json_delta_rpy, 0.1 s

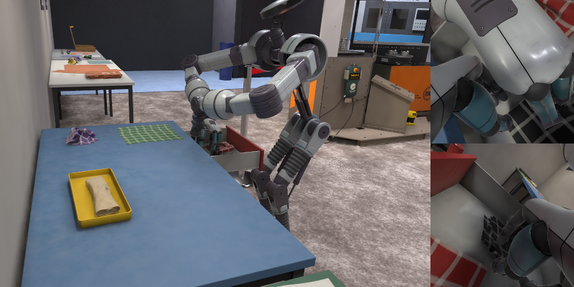R 492 75 762, 16 28 -94, 0 96 29, 28, tips 22 34 153, 30 82 155, 6 82 155. L 576 75 763, 14 46 -88, 0 89 46, 29, tips 21 -33 154, 30 -83 155, 6 -82 154. Base. Camera 1183 1773 1433, -36 -87 -33, -93 37 4

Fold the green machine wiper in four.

{"right": {"position": {"x": -1.0, "y": -2.2, "z": 6.7}, "rotation": {"roll": -0.7, "pitch": 0.0, "yaw": 0.0}, "grip": 0.23}, "left": {"position": {"x": -1.0, "y": -2.4, "z": 6.5}, "rotation": {"roll": -1.2, "pitch": -0.1, "yaw": 0.0}}}
